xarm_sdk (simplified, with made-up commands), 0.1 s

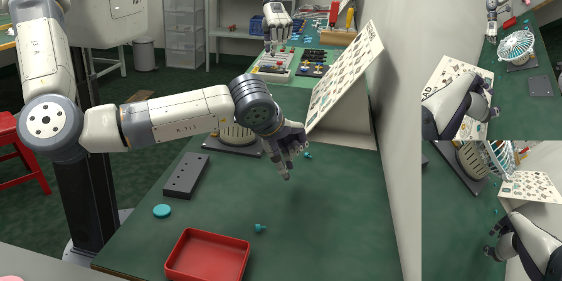R 585 -180 53, 39 -2 -92, 5 100 0, 14, tips 15 27 125, 15 67 126, 6 43 74, -10 41 66, -22 39 60. L 460 258 192, -1 0 -100, -50 87 0, 18, tips 15 -24 124, 15 -70 125, 6 -44 74, -10 -40 66, -21 -39 60. Base. Camera 628 -820 459, -28 83 -48, 95 32 0
right.set_servo_cartesian([585.2, -179.9, 52.8, 180.0, 22.9, 176.9])
right.set_gripper_position(123)
right.move_thumb(15.1, 26.5, 124.5)
right.move_index(15.0, 67.4, 125.7)
right.move_middle(6.3, 43.4, 74.0)
right.move_ring(-9.6, 40.6, 66.4)
right.move_little(-21.6, 39.0, 59.6)
left.set_servo_cartesian([459.7, 258.0, 191.9, 180.0, -0.4, -150.2])
left.set_gripper_position(156)
left.move_thumb(14.9, -24.1, 124.2)
left.move_index(14.9, -69.6, 125.4)
left.move_middle(6.4, -43.7, 74.2)
left.move_ring(-9.8, -40.0, 66.1)
left.move_little(-21.1, -39.5, 59.9)
base.move(0.0, 0.0, 0.0)

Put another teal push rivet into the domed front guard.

right.set_servo_cartesian([576.1, -222.1, 51.3, 180.1, 29.0, 184.4])
right.set_gripper_position(122)
right.move_thumb(14.8, 25.8, 124.8)
right.move_index(14.8, 67.2, 125.7)
right.move_middle(6.3, 43.4, 74.2)
right.move_ring(-9.6, 40.6, 66.5)
right.move_little(-21.5, 39.0, 59.7)
left.set_servo_cartesian([459.8, 258.1, 191.8, 179.9, -0.4, -150.2])
left.set_gripper_position(158)
left.move_thumb(15.0, -23.4, 124.3)
left.move_index(14.8, -69.3, 125.3)
left.move_middle(6.3, -43.8, 74.4)
left.move_little(-21.8, -39.3, 59.1)
